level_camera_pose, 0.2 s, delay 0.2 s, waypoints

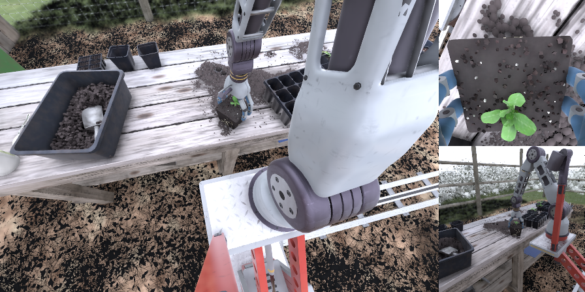R 63 489 417, 0 100 1, -75 -1 67, 111, tips 19 -64 147, 18 64 147, -18 64 146, -18 -64 147. Base. Camera 1470, 0 90 43, 100 0 0
R516622354500600501425499567111t500500500i500500500m500500500r500500500 B500500500

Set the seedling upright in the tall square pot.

R516621354499600502425498566096t500500501i500491502m500489502r500509502
